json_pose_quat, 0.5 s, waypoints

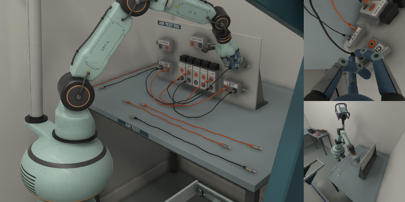R 607 -200 209, 44 4 -90, 89 9 44, 16, tips 0 28 100, 11 2 144, -9 -3 142. Base. Camera -644 -1114 778, 59 68 -43, 74 -67 -4
{"arm": {"position": [0.607, -0.200, 0.209], "rotation": [0.155, 0.654, 0.721, 0.166], "gripper": 0.016, "thumb": [0.000, 0.028, 0.100], "index": [0.011, 0.002, 0.144], "middle": [-0.009, -0.003, 0.142]}, "base": [0.000, 0.000, 0.000]}

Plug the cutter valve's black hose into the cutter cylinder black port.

{"arm": {"position": [0.596, -0.200, 0.207], "rotation": [0.143, 0.657, 0.724, 0.155], "gripper": 0.008, "index": [0.003, -0.001, 0.140], "middle": [-0.004, 0.002, 0.142]}}
